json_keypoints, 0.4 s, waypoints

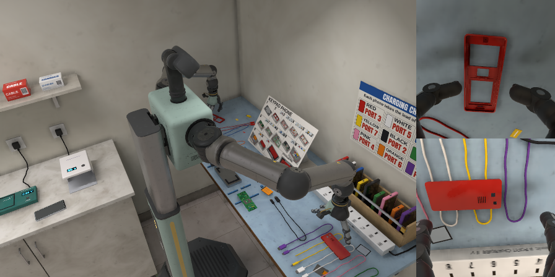R 455 -522 927, 0 1 -100, 0 100 1, 126, tips 0 -76 145, 23 103 129, 0 74 147, -23 103 129. L 468 602 887, 0 1 -100, 94 34 0, 52, tips 0 36 132, 23 -101 131, 0 -34 133, -23 -101 131. Base. Camera -286 -1141 2066, 29 75 -59, 90 -43 -10
{"right": {"points": [454.9, -523.6, 1047.0, 454.8, -595.3, 926.2, 454.6, -449.2, 927.8], "thumb": [0.0, -75.5, 145.0], "index": [23.0, 102.8, 129.1], "middle": [0.0, 73.7, 146.7], "ring": [-23.0, 102.8, 129.1]}, "left": {"points": [467.9, 601.0, 1007.1, 501.7, 614.6, 887.2, 433.8, 590.4, 887.0], "thumb": [0.0, 36.0, 131.7], "index": [23.0, -100.6, 131.0], "middle": [0.0, -33.8, 133.1], "ring": [-23.0, -100.6, 131.0]}, "base": [0.0, 0.0, 0.000]}

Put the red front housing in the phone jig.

{"right": {"points": [455.0, -523.5, 1047.2, 454.9, -595.2, 926.4, 454.7, -449.2, 928.0], "thumb": [0.0, -75.3, 145.1], "index": [23.0, 102.2, 129.5], "middle": [0.0, 73.6, 146.8], "ring": [-23.0, 102.2, 129.5]}, "left": {"points": [463.5, 601.7, 975.5, 497.2, 614.9, 855.5, 429.1, 591.4, 855.4], "thumb": [0.0, 35.6, 131.8], "index": [23.0, -103.6, 128.0], "middle": [0.0, -33.4, 133.1], "ring": [-23.0, -103.6, 128.0]}, "base": [0.1, 0.2, 0.000]}
